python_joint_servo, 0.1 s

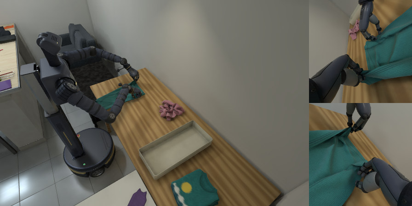R joints 39 25 -51 94 29 -64 25, 586 -73 817, 5 2 -100, 91 42 5, 16, tips 15 31 124, 21 62 125, 4 62 125, -12 63 122, -28 64 109. L joints 80 32 -98 72 102 -33 -45, 664 109 866, 25 3 -97, -33 94 -6, 0, tips 15 -38 125, 21 -50 126, 6 -48 126, -12 -47 121, -28 -49 109. Torso joints 692. Base. Camera 191 -1228 1896, 33 64 -69, 89 -46 0
right.servo_j([0.681, 0.443, -0.891, 1.635, 0.507, -1.111, 0.441])
right.gripper.move(0.016)
right.move_thumb(0.015, 0.031, 0.124)
right.move_index(0.021, 0.062, 0.125)
right.move_middle(0.004, 0.062, 0.125)
right.move_ring(-0.012, 0.063, 0.122)
right.move_little(-0.028, 0.064, 0.109)
left.servo_j([1.389, 0.564, -1.714, 1.248, 1.783, -0.583, -0.787])
left.gripper.move(0.000)
left.move_thumb(0.015, -0.038, 0.125)
left.move_index(0.021, -0.050, 0.126)
left.move_middle(0.006, -0.048, 0.126)
left.move_ring(-0.012, -0.047, 0.121)
left.move_little(-0.028, -0.049, 0.109)
torso.move(0.692)
base.move(0.000, 0.000, 0.000)

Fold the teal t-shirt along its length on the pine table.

right.servo_j([0.679, 0.443, -0.892, 1.631, 0.506, -1.105, 0.440])
right.gripper.move(0.017)
right.move_thumb(0.014, 0.030, 0.125)
right.move_index(0.021, 0.063, 0.126)
right.move_middle(0.004, 0.062, 0.126)
right.move_little(-0.028, 0.065, 0.109)
left.servo_j([1.389, 0.530, -1.718, 1.234, 1.761, -0.576, -0.753])
left.move_thumb(0.021, -0.078, 0.102)
left.move_index(0.018, -0.026, 0.114)
left.move_middle(0.005, -0.036, 0.119)
